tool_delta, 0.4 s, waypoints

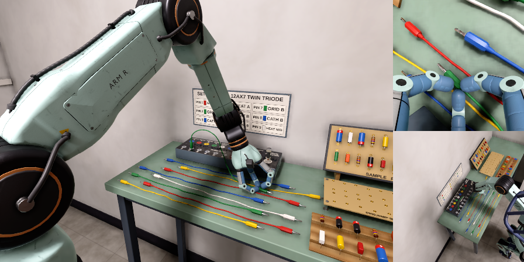R 191 422 609, 40 88 -24, -76 47 44, 9, tips 0 -15 133, 10 5 134, -9 5 133. Base. Camera 428, -1 34 94, 100 3 0

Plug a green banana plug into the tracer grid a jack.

R500502504500500500491t500508495i487493491m511493492 B500500500
